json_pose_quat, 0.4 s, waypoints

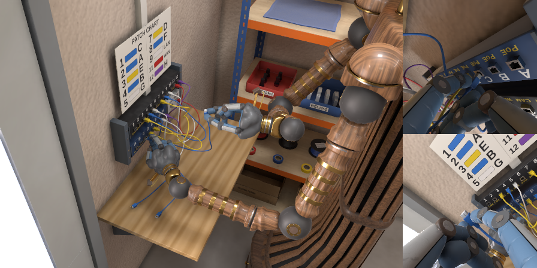R 536 249 453, 100 8 -4, -4 0 -100, 0, tips 0 21 147, 14 1 181, 0 -24 104, -14 1 181. L 780 217 215, 71 -71 -3, 70 71 -8, 0, tips 0 -34 117, 13 4 181, -1 7 149, -13 3 181. Base. Camera 266 1226 1254, 22 -72 -66, -94 -34 5
{"right": {"position": [0.536, 0.249, 0.453], "rotation": [0.510, -0.528, 0.491, -0.470], "gripper": 0.000, "thumb": [0.000, 0.021, 0.147], "index": [0.014, 0.001, 0.181], "middle": [0.000, -0.024, 0.104], "ring": [-0.014, 0.001, 0.181]}, "left": {"position": [0.780, 0.217, 0.215], "rotation": [0.633, 0.246, 0.673, -0.293], "gripper": 0.000, "thumb": [0.000, -0.034, 0.117], "index": [0.013, 0.004, 0.181], "middle": [-0.001, 0.007, 0.149], "ring": [-0.013, 0.003, 0.181]}, "base": [0.000, 0.000, 0.000]}

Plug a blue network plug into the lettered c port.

{"right": {"thumb": [0.000, 0.026, 0.141], "index": [0.003, 0.000, 0.175], "middle": [0.000, -0.026, 0.111], "ring": [0.000, 0.001, 0.174]}, "left": {"position": [0.782, 0.217, 0.217], "rotation": [0.630, 0.243, 0.676, -0.295], "thumb": [0.000, -0.035, 0.122], "index": [0.003, 0.004, 0.176], "middle": [0.000, 0.017, 0.140], "ring": [-0.004, 0.003, 0.176]}}
